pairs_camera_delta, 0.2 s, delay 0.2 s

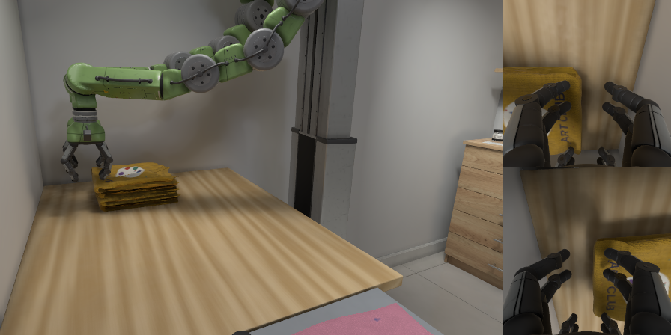R -524 -18 1050, -5 97 24, 89 -6 45, 50, tips 18 -33 146, 18 34 146, -18 33 146, -18 -34 146. L -453 20 918, -6 97 24, -89 6 -45, 51, tips 19 33 147, 18 -34 146, -18 -33 146, -18 33 146. Base. Camera 379, 3 -97 -26

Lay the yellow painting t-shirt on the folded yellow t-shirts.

R: position x=+6 y=-34 z=-7 rotation rx=+0.1 ry=+0.0 rz=-0.1 grip=-1 thumb thumb_x=+0 thumb_y=+0 thumb_z=+0 index index_x=+0 index_y=+0 index_z=+0 middle middle_x=+0 middle_y=+0 middle_z=+0 ring ring_x=+0 ring_y=+0 ring_z=+0 | L: position x=+6 y=-34 z=-6 rotation rx=+0.0 ry=+0.0 rz=-0.1 grip=-1 thumb thumb_x=+0 thumb_y=+0 thumb_z=+0 index index_x=+0 index_y=-1 index_z=+0 middle middle_x=+0 middle_y=+0 middle_z=+0 ring ring_x=+0 ring_y=+0 ring_z=+0 | base forward=+0 left=+0 turn_left=+0.0
